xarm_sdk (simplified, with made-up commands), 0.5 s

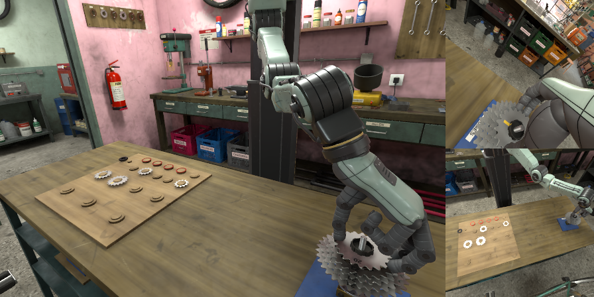R 773 322 140, 1 -12 -99, 29 95 -11, 65, tips 19 14 149, 30 98 150, 8 98 150, -14 52 67. Base. Camera 1150 226 450, -86 -36 -37, -37 93 -5
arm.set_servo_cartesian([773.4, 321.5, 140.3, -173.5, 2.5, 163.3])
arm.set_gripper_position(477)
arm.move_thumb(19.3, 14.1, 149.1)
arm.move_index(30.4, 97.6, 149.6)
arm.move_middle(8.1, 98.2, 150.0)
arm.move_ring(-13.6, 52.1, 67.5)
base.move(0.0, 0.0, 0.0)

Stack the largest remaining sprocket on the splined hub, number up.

arm.set_servo_cartesian([773.5, 321.6, 140.6, -173.5, 2.5, 163.3])
arm.set_gripper_position(501)
arm.move_thumb(19.4, 12.9, 149.0)
arm.move_index(30.5, 98.6, 149.6)
arm.move_middle(8.1, 100.6, 150.1)
arm.move_ring(-13.6, 52.2, 67.5)
